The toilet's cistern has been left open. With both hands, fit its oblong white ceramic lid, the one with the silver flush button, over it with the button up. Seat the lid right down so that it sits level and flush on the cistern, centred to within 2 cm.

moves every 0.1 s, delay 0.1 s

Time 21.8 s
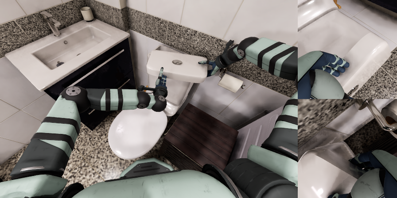C557 R579621382433545559545588484048t513508604i518570605m504567605r490567602e603552292 L519614362519463591493407464071t512503604i518418605m504420605r489418602e443584299

R497496499499507497500 L495497522501508500500
R497496499499509497500 L495497523501509500500
R498495499498510498500 L495497524501509500500m500496500
R498495500498510498500 L495497524500510499500m500495500
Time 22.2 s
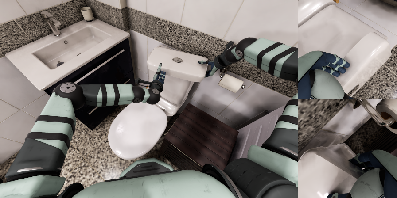C557 R580621382441545567542588478048t514508604i518570605m504567605r490567602e604552292 L518614371530463588489407465070t512503604i518419606m504421605r489418602e441579299

R498495500499510497500 L496497524500510499500
R498496499499509497500 L497498523501510500500m499494500
R499496499498509498500 L498498522501510500500i500499499
R499497499498509498500 L499498520501509500500m499494500
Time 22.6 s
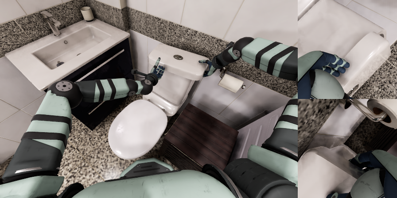C557 R580620383451545575539588472047t514508604i518570605m504567605r490566602e603551292 L517614381542463583483407467071t512503604i518419605m503421605r489418602e439577299

R499498499499507498500 L499498518501508500500m500493500
R500498498499506498500 L500498516500507500500m500493501
R501498498498506498500 L501498513500505500500
R500497498498504498500 L501498510501504499500m500492501
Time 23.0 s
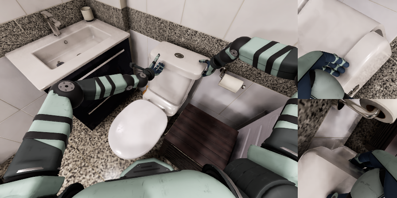C557 R580621384459545579536588468048t514508604i518570605m504567605r490567602e602551292 L517614387551464578480407470071t512503604i518418605m503420605r489418602e441578299

R499497498498502498500 L500497506i500500501m501492501
hold
R499496497
Li500501500
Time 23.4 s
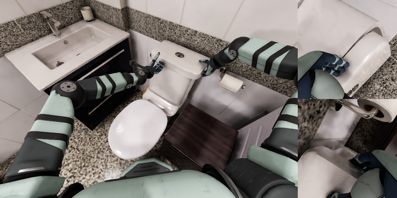C557 R580621384461545580536588468048t514508604i518570605m504567605r490567602e602551292 L517614389552463577479407469073t512503604i518418606m503418606r489418602e441578299

L500499500
R499499498t500523497i499486499m500494499r500497500 Lm500494499
Rt499500500i500499500m500499500r500499500
Rt500499500i500501500m500501500r500501500
Lm500495500
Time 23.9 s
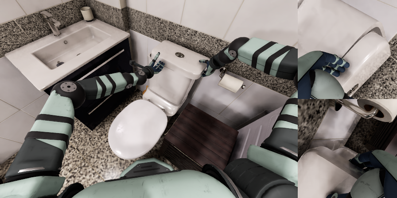C557 R580621384461545580536588468051t514506604i518571605m503568605r490567602e602551293 L517614389552463577479407469073t512503604i518419605m503417605r489418602e441578299

Rt500501500m500501500r500501500 L499499500
Rt499500500i500499500m500501500r500501500 Lm501496500
Rt499496499i500503500m500505499r500505500
Rt499495500i500504501m500506500r500506500
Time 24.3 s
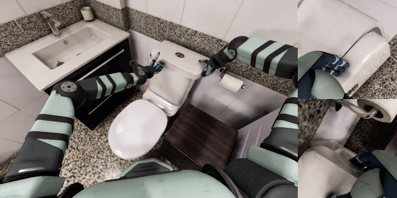C557 R580621384461547579537587467054t515505604i518574605m503570605r490570602e601551293 L518614389552463577479407469073t512503604i518419605m503417605r489418602e442578299

R502499497t498495500i499505500m500506500r500508499 L498499499
R506500495500500499500t499496500i499508500m500507500r500507500 L495500496m501497500
R510502493501500499500t499498500i499506500r500504500 L492500493
R513501491501499498500i500502500m500502500 L489499489m500503500
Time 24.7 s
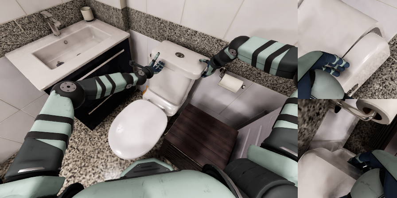C557 R581621383461547579538586467065t513500604i518580605m503577605r490578602e602551293 L517614388552463577479407469074t512503604i518419605m504414605r489418602e441578299

R512497491500498496500i500497500 L486498486m499504500
R507490494499499493500i500496500e498497501 L483499483
R501486497497499491500i500497500 L481499482
R496484500496499491500i500498500 L480499482
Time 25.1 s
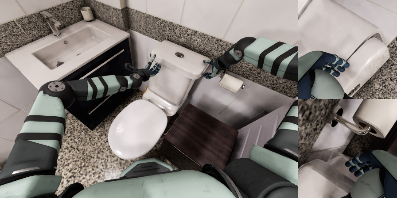C557 R586619380464551578545583467068t512499604i518580605m503579605r490579602e603549291 L510614382552463577479407469072t512503604i518419605m503418605r489418602e430576297

R493485503496500492500 L481499482e481493495
R491489505497500494500 L483499483
R490494507 L485499485
R489497508 L486499486
